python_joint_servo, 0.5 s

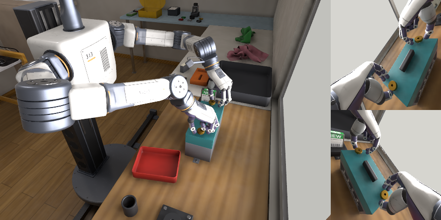R joints 110 37 -115 103 75 -46 48, 591 -88 138, 0 0 -100, 88 47 0, 32, tips 15 23 124, 24 70 125, 6 71 125, -10 40 66, -21 39 59. L joints 75 37 -68 99 62 -73 30, 608 102 139, -1 0 -100, -88 47 1, 31, tips 15 -23 124, 23 -69 125, 6 -70 125, -10 -40 66, -21 -39 60. Torso joints 570. Base. Camera 692 -638 659, -31 72 -62, 93 37 -3
right.servo_j([1.918, 0.639, -2.004, 1.802, 1.313, -0.797, 0.836])
right.gripper.move(0.032)
right.move_thumb(0.015, 0.023, 0.124)
right.move_index(0.024, 0.070, 0.125)
right.move_middle(0.006, 0.071, 0.125)
right.move_ring(-0.010, 0.040, 0.066)
right.move_little(-0.021, 0.039, 0.059)
left.servo_j([1.303, 0.654, -1.180, 1.732, 1.076, -1.266, 0.529])
left.gripper.move(0.031)
left.move_thumb(0.015, -0.023, 0.124)
left.move_index(0.023, -0.069, 0.125)
left.move_middle(0.006, -0.070, 0.125)
left.move_ring(-0.010, -0.040, 0.066)
left.move_little(-0.021, -0.039, 0.060)
torso.move(0.570)
base.move(0.000, 0.000, 0.000)

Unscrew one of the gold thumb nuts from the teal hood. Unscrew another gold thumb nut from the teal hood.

right.servo_j([1.917, 0.640, -2.004, 1.803, 1.312, -0.795, 0.836])
right.move_thumb(0.015, 0.024, 0.124)
right.move_ring(-0.010, 0.040, 0.065)
left.servo_j([1.295, 0.668, -1.187, 1.802, 1.054, -1.282, 0.585])
left.move_thumb(0.016, -0.025, 0.124)
left.move_index(0.024, -0.070, 0.125)
left.move_middle(0.006, -0.070, 0.126)
